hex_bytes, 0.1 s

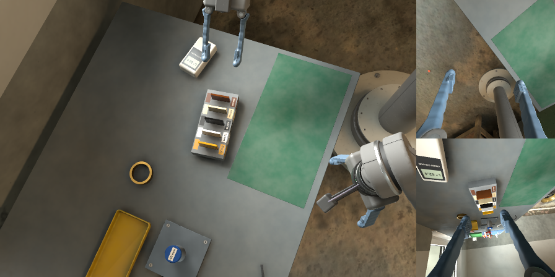R -77 808 445, -17 72 -67, 97 0 -24, 62. L 194 807 112, 0 100 0, -32 0 95, 124. Camera 962, -13 95 28, 99 14 0

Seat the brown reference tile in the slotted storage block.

800800800800800800807800800800800800800000
